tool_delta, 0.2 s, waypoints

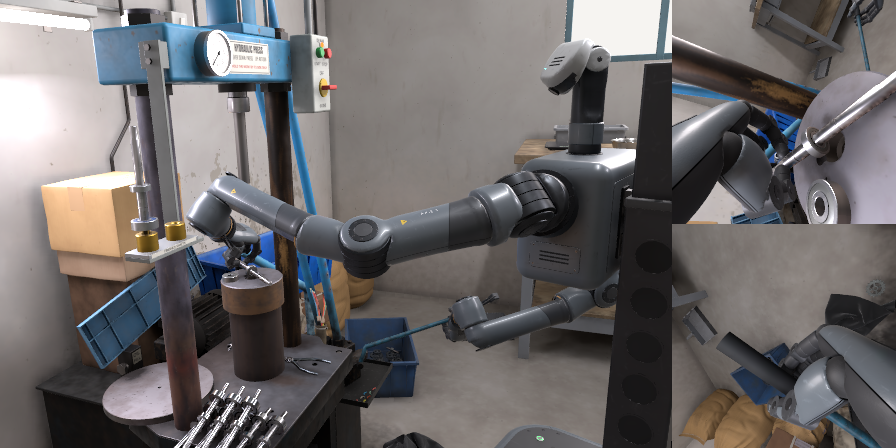R 322 655 1468, -17 0 98, 20 98 4, 18, tips 17 30 124, 25 64 125, 6 64 125, -14 64 121. L -244 395 1228, -26 87 43, -63 18 -76, 0, tips 16 -35 108, 25 -55 110, 6 -45 63, -14 -43 56. Base. Camera 1168, -1 24 97, 100 4 0

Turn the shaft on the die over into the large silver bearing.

R500500500500500500501t500501499i500500500m500500500r500500500 L506496508506504510500t502493497i499509494m500500500r500500500 B500500500
